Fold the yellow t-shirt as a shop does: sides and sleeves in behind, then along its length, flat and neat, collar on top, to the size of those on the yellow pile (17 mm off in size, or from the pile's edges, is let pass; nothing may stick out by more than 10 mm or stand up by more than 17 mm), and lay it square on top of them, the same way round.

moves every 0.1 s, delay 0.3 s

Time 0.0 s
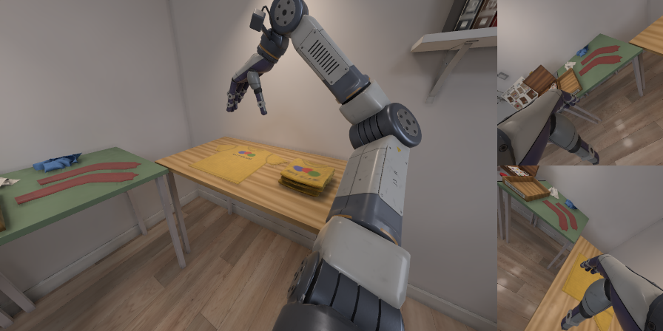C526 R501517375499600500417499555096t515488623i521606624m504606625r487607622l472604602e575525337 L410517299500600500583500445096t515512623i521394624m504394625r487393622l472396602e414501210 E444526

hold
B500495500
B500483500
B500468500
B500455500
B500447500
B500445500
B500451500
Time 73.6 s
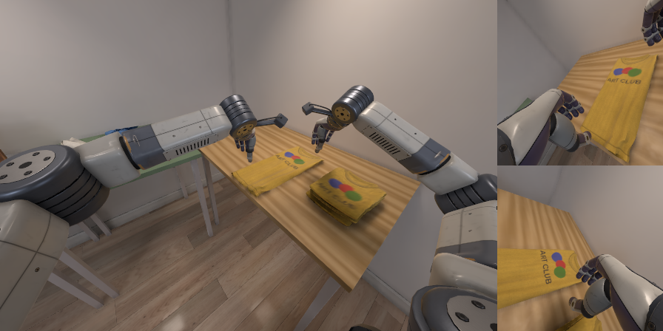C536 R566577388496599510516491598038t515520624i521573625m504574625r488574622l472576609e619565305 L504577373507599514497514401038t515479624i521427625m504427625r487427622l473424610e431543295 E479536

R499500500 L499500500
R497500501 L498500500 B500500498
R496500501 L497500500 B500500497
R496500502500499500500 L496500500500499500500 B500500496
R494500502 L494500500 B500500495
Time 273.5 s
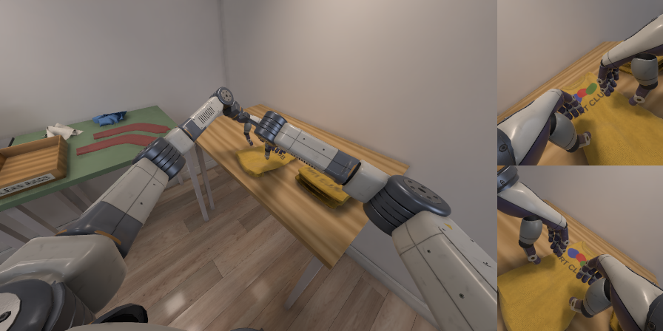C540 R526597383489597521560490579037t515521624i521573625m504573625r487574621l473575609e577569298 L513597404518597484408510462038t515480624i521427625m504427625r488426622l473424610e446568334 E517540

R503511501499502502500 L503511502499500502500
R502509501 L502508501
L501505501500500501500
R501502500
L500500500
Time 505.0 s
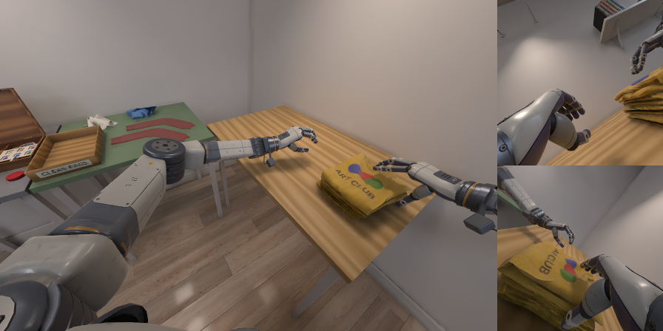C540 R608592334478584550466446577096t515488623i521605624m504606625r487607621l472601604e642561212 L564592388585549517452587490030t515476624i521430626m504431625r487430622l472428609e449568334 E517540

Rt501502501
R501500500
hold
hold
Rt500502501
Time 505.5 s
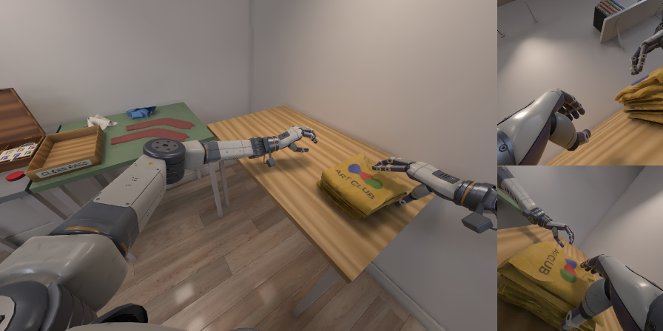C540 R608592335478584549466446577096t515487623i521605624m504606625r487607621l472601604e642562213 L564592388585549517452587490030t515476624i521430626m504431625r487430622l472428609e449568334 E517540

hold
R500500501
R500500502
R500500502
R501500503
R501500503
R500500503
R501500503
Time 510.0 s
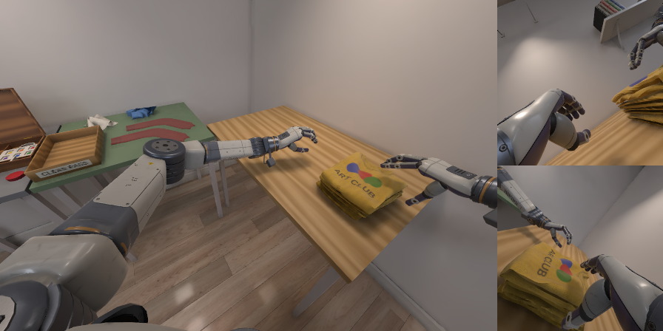C540 R610586332480586547466449579096t515488623i521605624m504606625r487607621l472602603e642560210 L564592388585549517452587490030t515476624i521430626m504431625r487430622l472428609e449568334 E517540

R498493499
hold
hold
hold
hold
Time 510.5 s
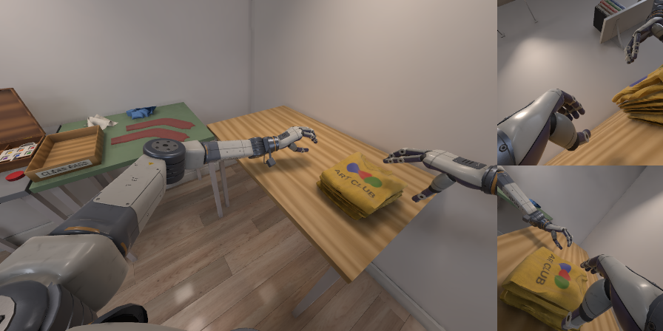C540 R609581330482588543465453581096t515488623i521605624m504606625r487607621l472603603e642558211 L564592388585549517452587490030t515476624i521430626m504431625r487430622l472428609e449568334 E517540

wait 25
R496498501499500500500t500511502i500489501m500488500r500488500l500492504
R492496502497499499500i500488501
R489495503495499497500i500494500m500490500r500490500l500496502
R488495503495500497500m500501500l500499500
R485496504494500496500t500505501i500498501m500499500
R484496504494500496500t500502500i500498500
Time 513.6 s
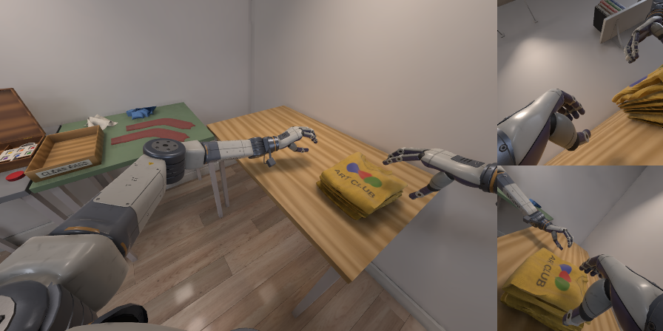C540 R607580331482589541464455582085t515496624i521595626m504597625r487597622l472596607e642558212 L564592388585549517452587490030t515476624i521430626m504431625r487430622l472428609e449568334 E517540

R482496506493499496500t500505501i500496501m500497500e499492521 Le500500500
R481497506492499495500t501511501i500494501m500496500
R481498506492499495500t500497500i500502500m500500499
R481500506492499495500t500501500i500500499m500499500
R481502506492499495500t500507500i500497500m500498500
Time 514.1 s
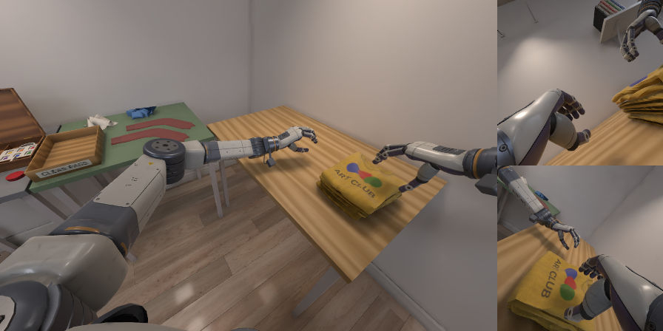C540 R599578332488594531461467586077t515502625i521593626m504594625r487594622l473591608e642556221 L564592388585549517452587490030t515476624i521430626m504431625r487430622l472428609e449568334 E517540

R481504507493499494500t501516499i500492500m500496500
R481506507493499494500t500494498i500503499m500502500
R482507507493499495500t500488499
R483509506493499495500
R484509506494499495500
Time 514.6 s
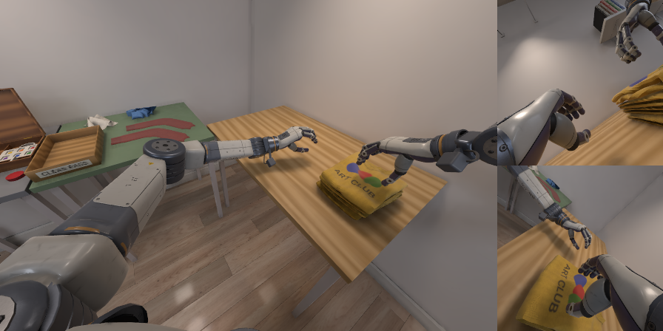C540 R590579335497599517456484589061t515512626i521587626m504590625r487594622l473591608e640553235 L564592388585549517452587490030t515476624i521430626m504431625r487430622l472428609e449568334 E517540

R485509505495499496500
R487509504495499496500
R490508504496499497500
R492506503497499497500
R496504502
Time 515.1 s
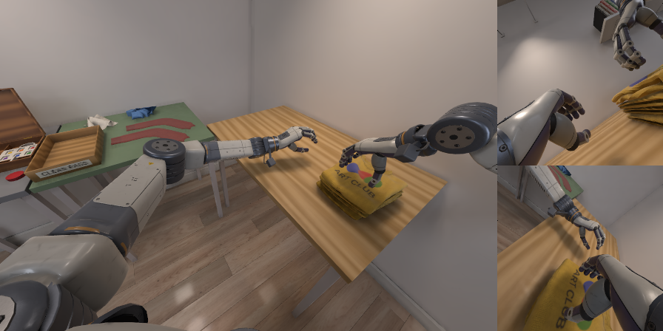C540 R581583338505600505454498589078t515500625i521593625m504593625r487594622l473591608e636551248 L564592388585549517452587490030t515476624i521430626m504431625r487430622l472428609e449568334 E517540

hold
hold
hold
R500501500
R500502500
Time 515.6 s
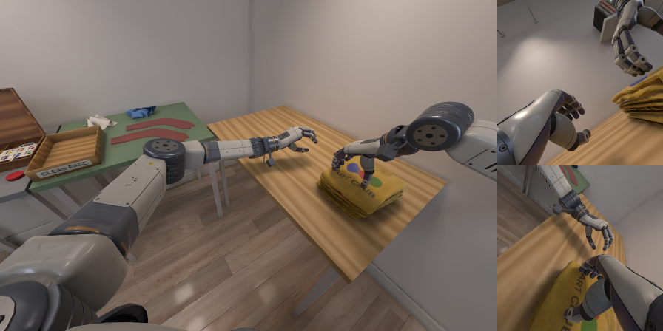C540 R578586339510600500453504588078t515500625i521593625m504593625r487594622l473591608e634550253 L564592388585549517452587490030t515476624i521430626m504431625r487430622l472428609e449568334 E517540

R500503500
R500504500
R500504500
R500504499
R500503499
R500503500
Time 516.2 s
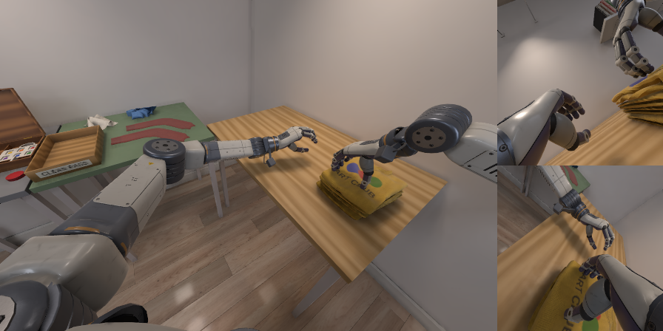C540 R578587339509600500453504588078t515500625i521593625m504593625r487594622l473591608e634551253 L564592388585549517452587490030t515476624i521430626m504431625r487430622l472428609e449568334 E517540

R500504500
R500504500
R500504500
R500503500e501498498
R500503500
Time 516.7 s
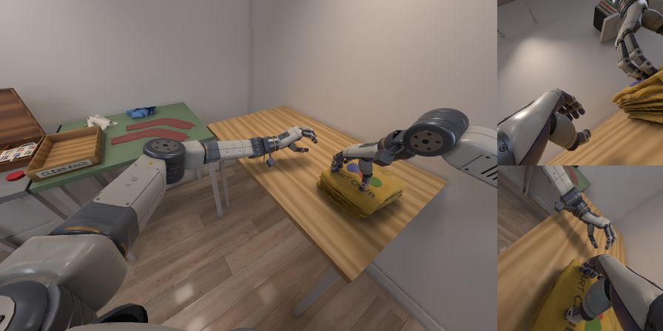C540 R578589339509600500453504588078t515500625i521593625m504593625r487594622l473591608e634552252 L564592388585549517452587490030t515476624i521430626m504431625r487430622l472428609e449568334 E517540

R500503500
R500504500
R501504500
R501503500
R500502500
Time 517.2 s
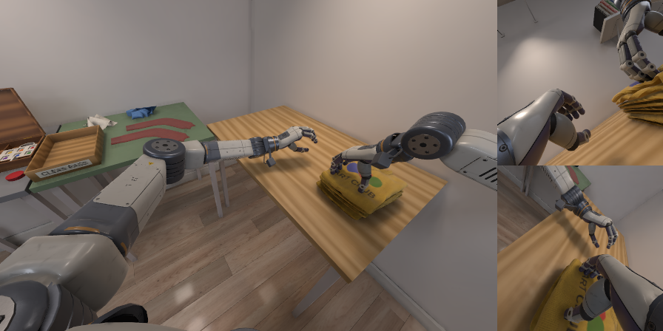C540 R578591339509600500453504588078t515500625i521593625m504593625r487594622l473591608e634551252 L564592388585549517452587490030t515476624i521430626m504431625r487430622l472428609e449568334 E517540

hold
Ri500500501
hold
hold
Rm500499500r500495500l499499500
Rt500505500i500498500m500498500r500494500
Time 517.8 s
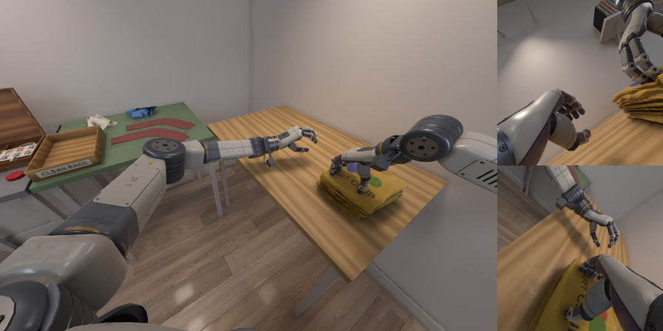C540 R578592339509600500453504588078t515500625i521594625m504594625r487594622l473591608e634552252 L564592388585549517452587490030t515476624i521430626m504431625r487430622l472428609e449568334 E517540

Rt500509501i500495500m500497500
Rt500509500m500497500
Rt500507500i500495500m500497500r500498500l500501499
Rm500497500r500497500l500500499
Rt500503500i500496500m500496500r500495500l499499499
Rt500501500m500496500r500495500l499499499
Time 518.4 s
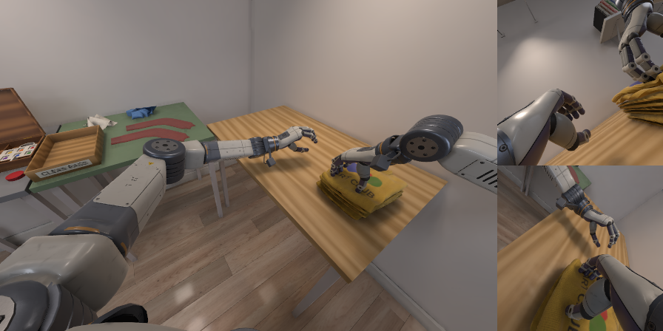C540 R578592339509600500453504588068t515507625i521590626m504591625r487588622l473587610e634552252 L564592388585549517452587490030t515476624i521430626m504431625r487430622l472428609e449568334 E517540

Rr500496500l499500499
Rt500499500m500498500r500497500l499500498
hold
Rt500499500
R499500500t500499500r500499500
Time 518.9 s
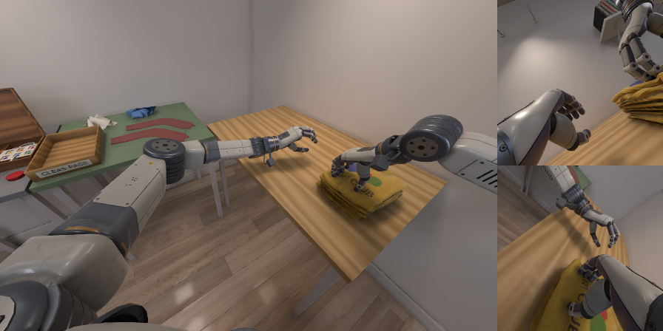C540 R578592339509600500453504588060t515511625i520586626m504586625r487582622l474581611e634552252 L564592388585549517452587490030t515476624i521430626m504431625r487430622l472428609e449568334 E517540

R499500499
R498500499t500499500
R498500499
R498500499
R498500498t500499499
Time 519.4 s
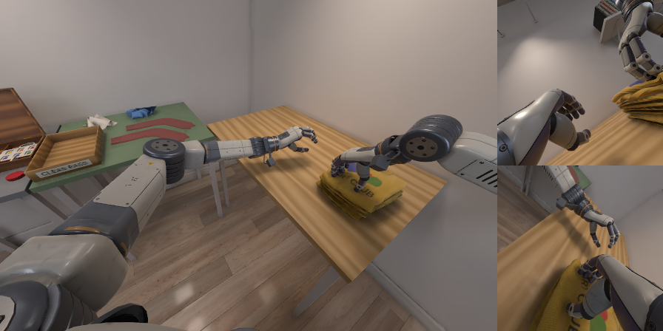C540 R578592339509600500453504588060t515510625i520585626m504585625r487580622l472582609e634552252 L564592388585549517452587490030t515476624i521430626m504431625r487430622l472428609e449568334 E517540

R497500498
hold
R498500499m500499500r500499500l500499500
R498500499t500501500
hold
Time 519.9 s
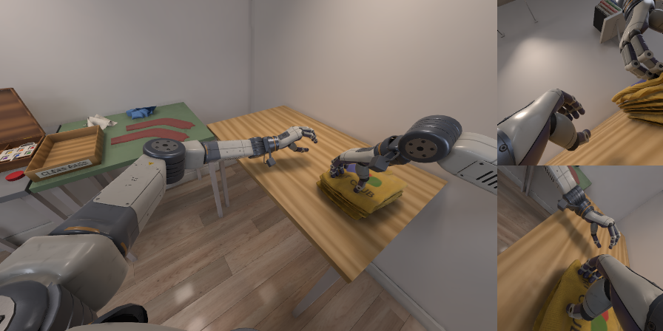C540 R577592338509600500453504588061t515509624i520585626m504585625r487580622l472582609e634552252 L564592388585549517452587490030t515476624i521430626m504431625r487430622l472428609e449568334 E517540

hold
Rm500499500
Rr500499500
Rl500499500
Ri501499499
hold
Rt500501500i500499500m500499500
Rr500499500l500499500
hold
Rt500501500i500499500m500499500
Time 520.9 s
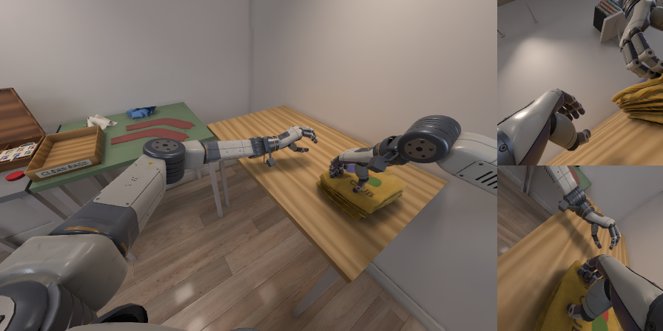C540 R576592338509600500453504588059t515509624i521584625m504583625r487578622l472580609e634552252 L564592388585549517452587490030t515476624i521430626m504431625r487430622l472428609e449568334 E517540

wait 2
R501500501t501501500i500499500r500499500l500499500
R502500501m500499500
R502500501
R502501501t500501500
R503501501i500499500
R503500501t500501500
R502500501r500499500
R502500502t500501500m500499500l500499500
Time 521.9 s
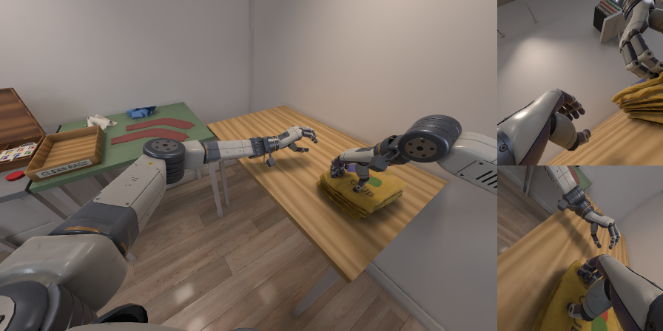C540 R577592338509600500453504588057t515510624i521583625m504582625r487577622l472579609e634552252 L564592388585549517452587490030t515476624i521430626m504431625r487430622l472428609e449568334 E517540

R502501502
R502501501i500499500
R502501501t500501500
R502501501r500499500
R502501501m500499500
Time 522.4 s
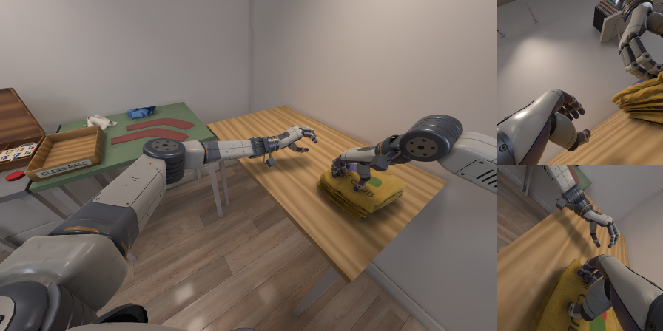C540 R578592339509600500453504588055t515511624i521582625m504581625r487576622l472578609e634552252 L564592388585549517452587490030t515476624i521430626m504431625r487430622l472428609e449568334 E517540

R502501501t500501500i500499500l500499500
R503500501
R502500501
R502500501t500501500i500499500r500499500
Rm500499500
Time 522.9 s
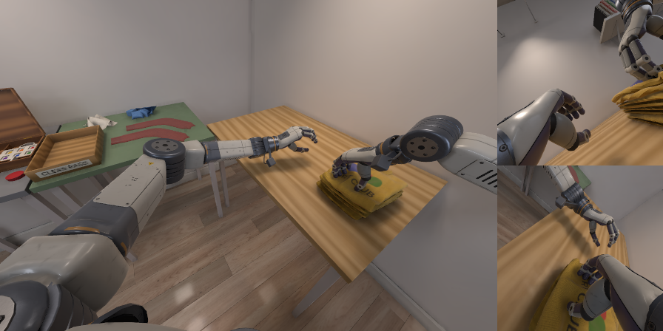C540 R579592339509600500453504588054t515512624i521581625m504580625r488575622l472578609e634552252 L564592388585549517452587490030t515476624i521430626m504431625r487430622l472428609e449568334 E517540

hold
hold
Ri500499500l500499500
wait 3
Rt499501500
Rt499500500i500501500m500501500r500501500l500501500
Rt500494500i500506500m500507500r500509500l500507501
Rt500488500i500512500m500513500r500516500l500515499
Rt500487500i500512500m500513500r500516500l501516498
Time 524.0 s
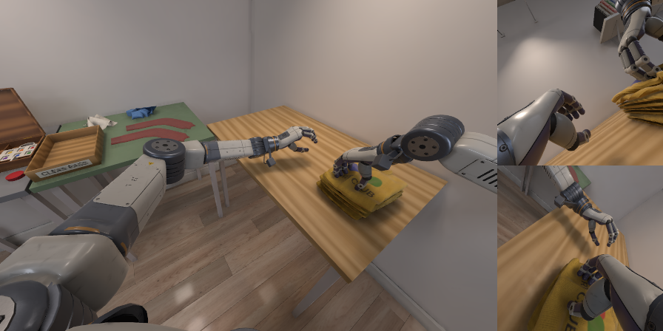C540 R580592340509600500453504588051t515513624i521580625m504579625r488574622l472576609e634552252 L564592388585549517452587490030t515476624i521430626m504431625r487430622l472428609e449568334 E517540

Ri500510500r500512499
Ri500507499
Rl500502499
hold
R500501501
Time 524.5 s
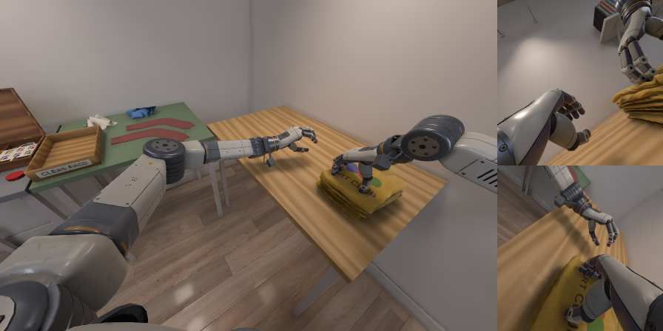C540 R580592340509600500453504588078t515500624i521594626m504593625r487593622l473595607e634552252 L564592388585549517452587490030t515476624i521430626m504431625r487430622l472428609e449568334 E517540

Ri501501500
R500500501500500499500i501500500l500499501
R500500501
Ri500499500l500500501
Rm499501500
R501501501i500499501
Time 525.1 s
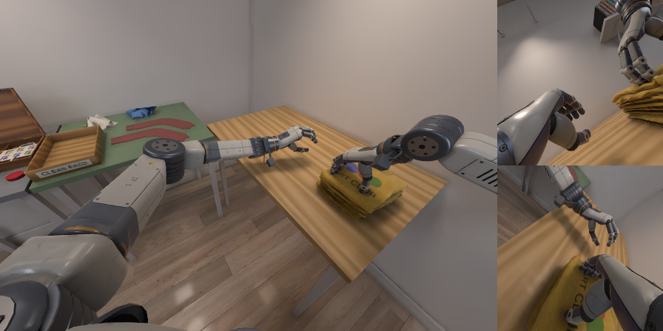C540 R580592340510600500453504588081t515499624i521596625m504594625r487595621l472596606e634552252 L564592388585549517452587490030t515476624i521430626m504431625r487430622l472428609e449568334 E517540

hold
Rm500501500
hold
Ri499499500
Rm500502500
hold
